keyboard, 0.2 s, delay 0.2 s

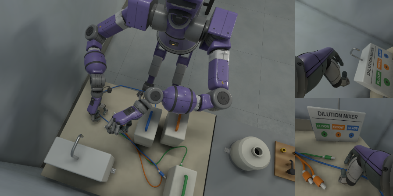R -198 1048 344, 35 89 -29, -64 0 -77, 11, tips 17 28 106, 17 66 108, 6 43 74, -10 41 66. L -85 784 184, -29 69 -66, 80 55 22, 12, tips 17 -28 106, 17 -66 108, 7 -43 74, -10 -40 66. Base. Camera 1840, 5 91 41, 100 -5 0

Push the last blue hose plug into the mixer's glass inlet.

R> f3 x1
